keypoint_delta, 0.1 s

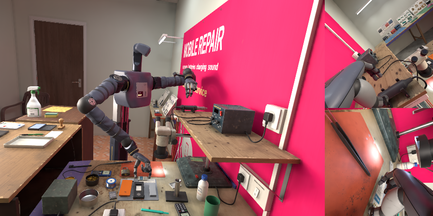R -60 616 944, 5 87 -50, 100 0 9, 41, tips 15 8 124, 15 85 125, 6 43 74, -10 40 66, -21 39 59. L 193 161 1230, 3 94 -33, -9 34 94, 46, tips 15 -16 124, 24 -77 126, 6 -77 125, -10 -40 66, -21 -39 59. Base. Camera 630, 2 21 98, 100 -9 0

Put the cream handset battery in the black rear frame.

R500500500506501500492501499t500505500i500495500m500500500r500500500l500500500 L500500500500499495499502504t500500500i501500500m500500500r500500500l500500499 B500500500
